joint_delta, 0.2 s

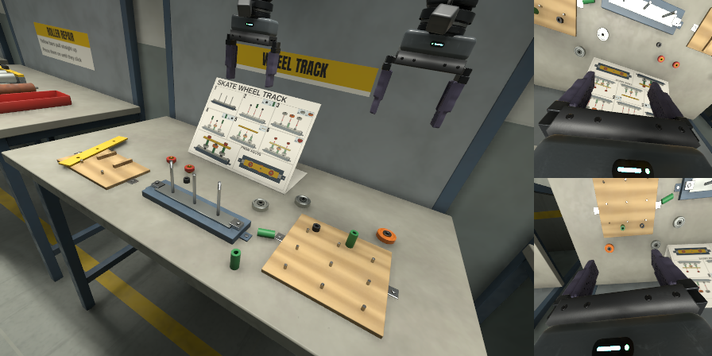R joints -40 118 16 117 -57 8 133, 387 -425 1176, 0 0 -100, 0 100 0, 94. L joints 115 -15 -133 86 -42 28 -167, 456 -80 1169, 0 0 -100, 0 100 0, 94. Torso joints 659. Base. Camera -115 -351 1255, 83 27 -49, 38 -91 14

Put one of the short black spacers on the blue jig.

R499501500500500500500500 L500501500501500499500500 B507508483
